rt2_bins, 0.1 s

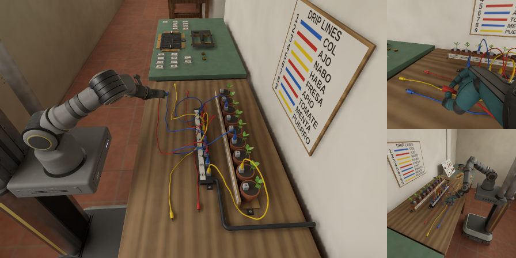R 389 431 929, 4 67 -74, 100 -9 -3, 3, tips 15 26 91, 15 46 92, 5 38 53. Base. Camera 513 -527 1613, 4 71 -70, 100 -6 0

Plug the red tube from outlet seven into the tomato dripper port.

0 130 115 142 117 125 131 255 128 129 127 128 127 127 128 128 128 128 128 128
